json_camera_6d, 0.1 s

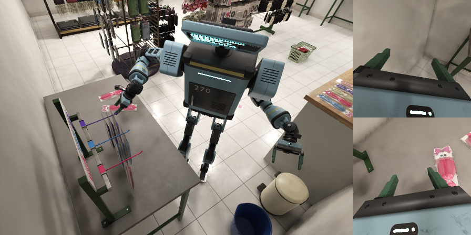R -396 -59 1228, -69 60 39, -20 -68 70, 79. L 573 242 976, -37 83 -41, -90 -21 39, 110. Base. Camera 996, 5 -67 -74
{"right": {"position": [-0.396, -0.059, 1.228], "rotation": [-0.690, -0.408, -0.598, -0.203, -0.684, 0.701], "gripper": 0.079}, "left": {"position": [0.573, 0.242, 0.976], "rotation": [-0.237, -0.510, -0.827, -0.899, -0.208, 0.386], "gripper": 0.110}, "base": [0.000, 0.000, 0.000]}

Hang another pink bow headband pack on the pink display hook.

{"right": {"position": [-0.410, -0.084, 1.262], "rotation": [-0.786, -0.328, -0.523, -0.159, -0.711, 0.685], "gripper": 0.079}, "left": {"position": [0.573, 0.242, 0.976], "rotation": [-0.238, -0.509, -0.827, -0.899, -0.208, 0.386], "gripper": 0.110}, "base": [0.000, 0.000, 0.000]}
